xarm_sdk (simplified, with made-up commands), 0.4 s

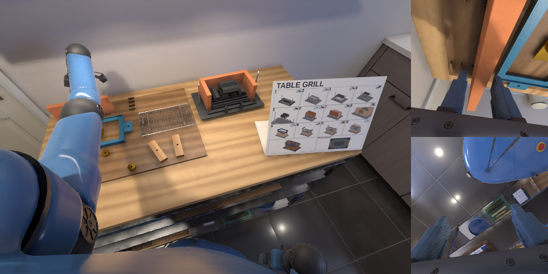R 174 -214 780, 0 0 -100, 0 100 0, 94. L 557 707 971, -24 40 -88, -86 -51 0, 38. Base. Camera 101 17 1529, 57 14 -81, 24 -97 0
right.set_servo_cartesian([174.4, -213.6, 780.3, 179.8, 0.0, -179.9])
right.set_gripper_position(850)
left.set_servo_cartesian([557.1, 707.0, 971.0, -179.9, 27.8, -59.4])
left.set_gripper_position(341)
base.move(0.0, 0.0, 0.0)

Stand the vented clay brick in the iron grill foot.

right.set_servo_cartesian([174.5, -213.7, 780.3, 179.8, 0.0, -179.9])
left.set_servo_cartesian([557.5, 707.2, 968.1, -179.8, 27.8, -59.3])
left.set_gripper_position(88)
base.move(0.1, -0.2, 0.0)
